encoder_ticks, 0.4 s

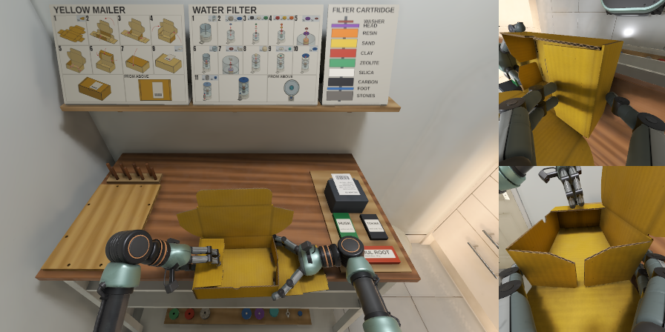R joints 7 7 75 81 -91 -8, 445 -66 891, -2 96 -28, 100 2 0, 126, tips 0 -89 137, 12 86 139, -12 82 142. L joints -4 5 118 38 -95 -74, 432 131 928, 23 -54 -81, -2 83 -56, 71, tips 0 44 145, 12 -45 147, -12 -43 147. Torso joints 793. Base. Head 0 41. Camera 137 0 1563, 75 0 -66, 0 -100 0
2130,2129,2897,2967,1017,1952,126,0,-89,137,12,86,139,-12,82,142,1999,2110,3387,2478,966,1208,71,0,44,145,12,-45,147,-12,-43,147,793,0,0,2048,2048,2518

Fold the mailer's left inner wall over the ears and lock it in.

2129,2122,2900,2962,1028,1957,126,0,-86,138,12,85,140,-12,79,143,2042,2036,3340,2333,893,1147,60,0,37,145,12,-41,147,-12,-38,147,793,0,0,2048,2048,2518
